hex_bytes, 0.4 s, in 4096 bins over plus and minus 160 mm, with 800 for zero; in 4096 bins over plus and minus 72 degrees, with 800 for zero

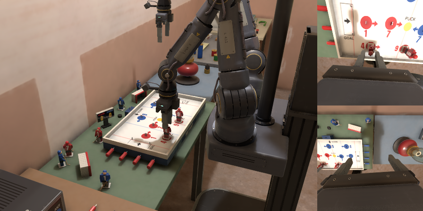R 25 422 1513, 0 100 0, 32 0 95, 110. L 34 636 1036, 0 100 0, 41 0 91, 30. Base. Camera 746, 0 47 88, 100 0 0

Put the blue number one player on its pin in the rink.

80080080080080080000094D4406697FD80276AB04800800800
